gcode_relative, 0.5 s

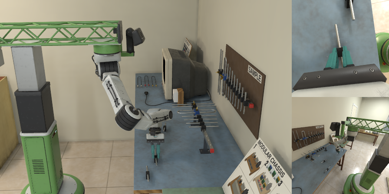R 578 -139 33, 1 -43 -90, -100 -3 1, 17. Base. Camera 540 -1680 978, -1 93 -36, 100 0 -2

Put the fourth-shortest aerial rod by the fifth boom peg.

G91 G1 X11.5 Y5.0 Z40.8 A0.0 B0.0 C5.4 S8.2
